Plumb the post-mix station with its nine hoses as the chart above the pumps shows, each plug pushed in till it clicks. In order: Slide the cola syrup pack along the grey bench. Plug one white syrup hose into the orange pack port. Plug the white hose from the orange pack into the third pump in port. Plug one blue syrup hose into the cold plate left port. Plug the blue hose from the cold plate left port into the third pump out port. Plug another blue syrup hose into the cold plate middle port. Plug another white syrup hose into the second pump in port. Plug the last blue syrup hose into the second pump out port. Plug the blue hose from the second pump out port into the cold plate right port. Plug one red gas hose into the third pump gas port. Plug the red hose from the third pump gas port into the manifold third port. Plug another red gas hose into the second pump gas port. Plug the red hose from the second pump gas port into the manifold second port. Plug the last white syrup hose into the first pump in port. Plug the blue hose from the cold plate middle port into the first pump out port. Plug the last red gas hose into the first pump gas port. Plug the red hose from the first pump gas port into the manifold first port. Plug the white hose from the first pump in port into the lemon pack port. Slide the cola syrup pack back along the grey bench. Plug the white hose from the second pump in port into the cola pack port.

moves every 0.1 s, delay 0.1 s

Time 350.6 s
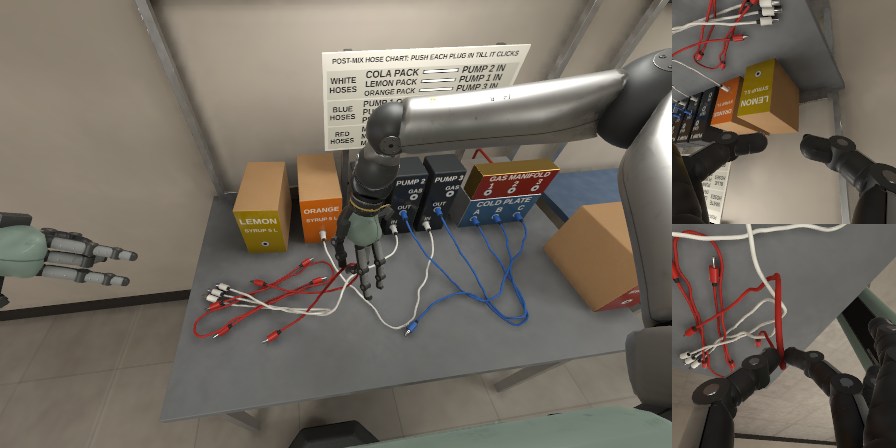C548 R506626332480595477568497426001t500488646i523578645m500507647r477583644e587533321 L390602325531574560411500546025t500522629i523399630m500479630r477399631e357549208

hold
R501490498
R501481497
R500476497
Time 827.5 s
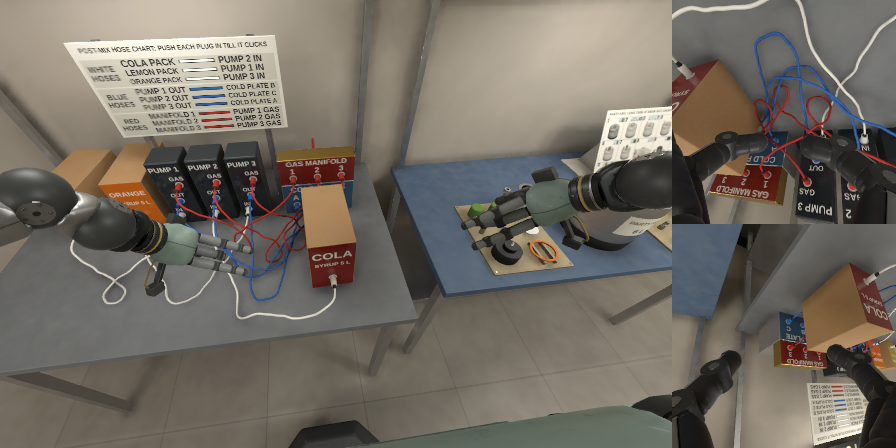C548 R583602350455574550426500433076t500452645i523603629m500546647r477602629e645558246 L427626338525588541405514529026t500522629i523400631m500479631r477397629e361551258

L452474489508507501500
L454473486509506501500
L456472484510506501500
L459472481511506501500
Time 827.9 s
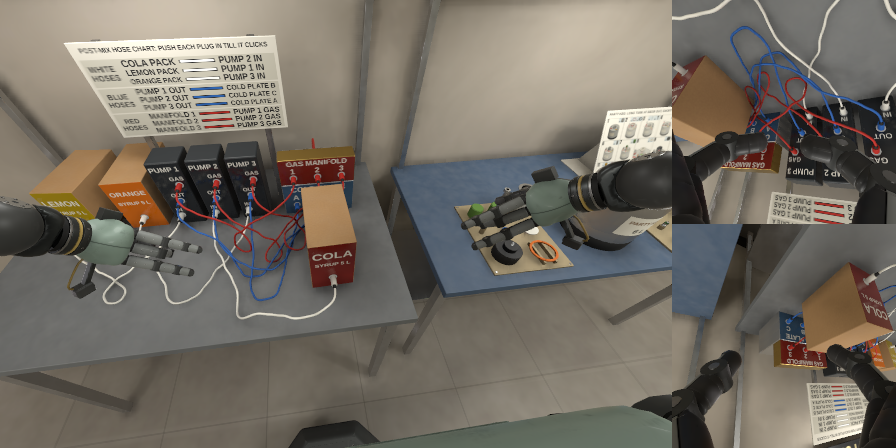C548 R583602350455574550426500433076t500452645i523603629m500546647r477602629e645558247 L406614333528582549408508539026t500522629i523400631m500479631r477397629e355551234

L463473480511505501500
L472478482508503501500
L481484486506502501500
L491492493
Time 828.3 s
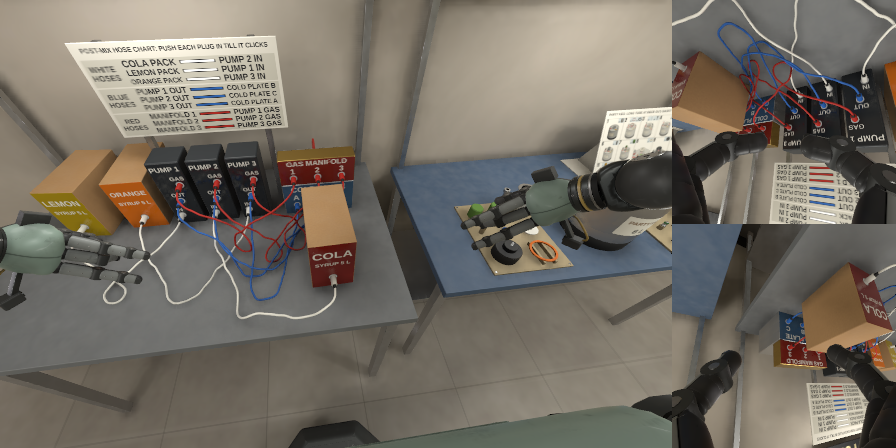C548 R583602350455574550426500433076t500452645i523603629m500546647r477602629e645558247 L392604326531575558411501546026t500522629i523400631m500479631r477397629e355553213

L497497498
hold
hold
hold
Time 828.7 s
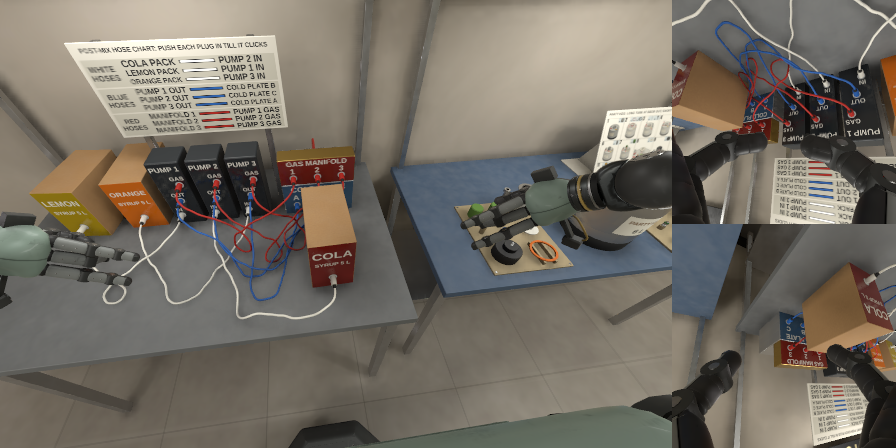C548 R583603350455574550426500433076t500452645i523603629m500546647r477602629e645557247 L390602325531575559411500546026t500522629i523400631m500479631r477397629e356553209

hold
L501499498
hold
hold
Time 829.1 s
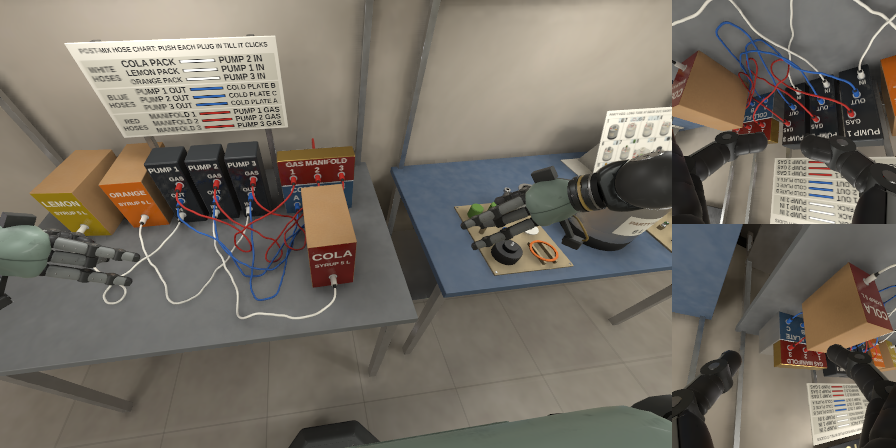C548 R583602350455574550426500433076t500452645i523603629m500546647r477602629e645558247 L391602325531575559411500546026t500522629i523400631m500479631r477397629e356553209

hold
hold
hold
hold
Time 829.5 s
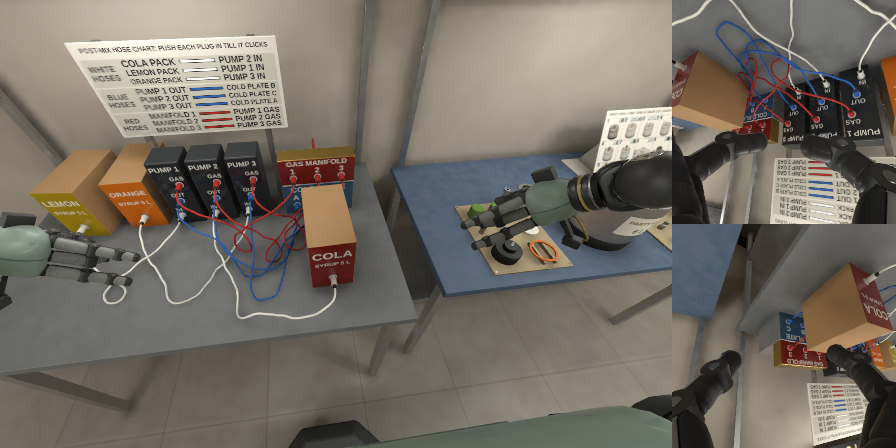C548 R583602350455574550426500433076t500452645i523603629m500546647r477602629e645558247 L391602325531575559411500546026t500522629i523400631m500479631r477397629e356553209

hold
hold
hold
hold
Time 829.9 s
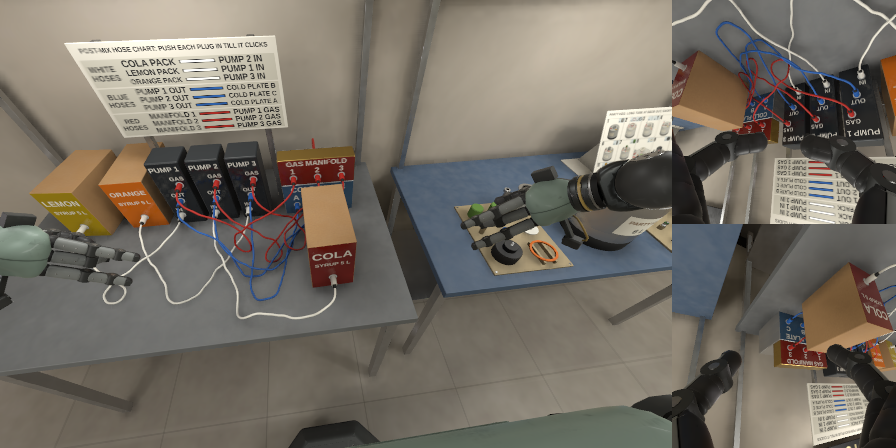C548 R583602350455574550426500433076t500452645i523603629m500546647r477602629e645558247 L391602325531575559411500546026t500522629i523400631m500479631r477397629e356553209

done
